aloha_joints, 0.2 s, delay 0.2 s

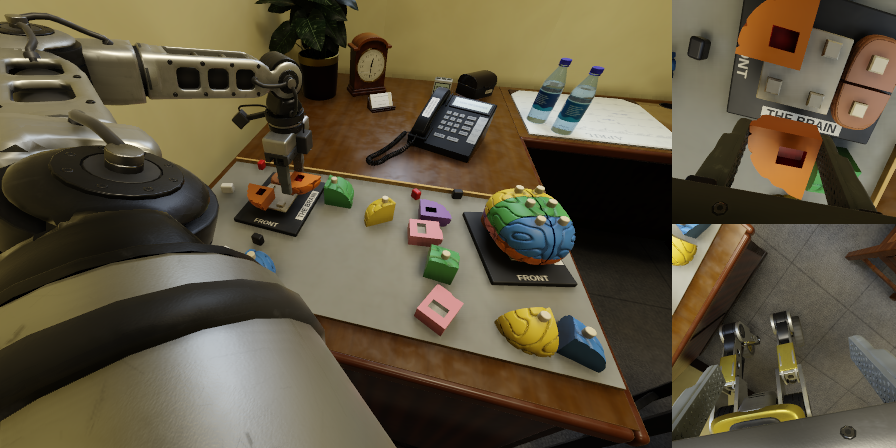R joints 136 48 -98 120 -50 98 -107, 299 -165 1103, 0 0 -100, 0 -100 0, 110. L joints 63 100 -74 102 -88 79 129, 306 530 864, 0 1 -100, 80 60 1, 57. Torso joints 355. Base. Head 54 45. Camera 87 66 1230, 41 58 -71, 81 -58 0
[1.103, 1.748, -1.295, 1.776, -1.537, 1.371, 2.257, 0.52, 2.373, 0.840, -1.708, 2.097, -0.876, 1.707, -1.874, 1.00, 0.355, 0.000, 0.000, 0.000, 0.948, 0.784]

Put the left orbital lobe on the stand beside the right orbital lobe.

[1.116, 1.863, -1.445, 1.833, -1.525, 1.238, 2.164, 0.43, 2.373, 0.841, -1.708, 2.099, -0.878, 1.706, -1.873, 1.00, 0.355, 0.000, 0.000, 0.000, 0.948, 0.784]
